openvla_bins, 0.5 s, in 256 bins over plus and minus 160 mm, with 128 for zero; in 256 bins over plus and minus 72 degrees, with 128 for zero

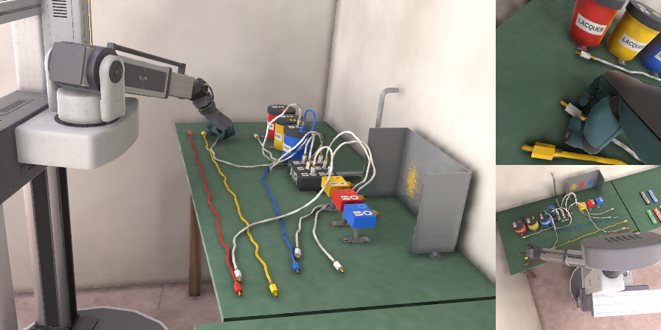R -108 -100 2120, -17 78 61, 98 20 2, 6, tips 18 29 104, 18 67 106, 7 32 75, -8 29 69, -17 30 61. Base. Camera 1518, 5 -92 -38

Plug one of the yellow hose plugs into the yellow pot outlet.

127 112 117 128 128 128 22 128 128 128 129 126 127 128 131 134 127 129 131 128 128 128 128 128 128
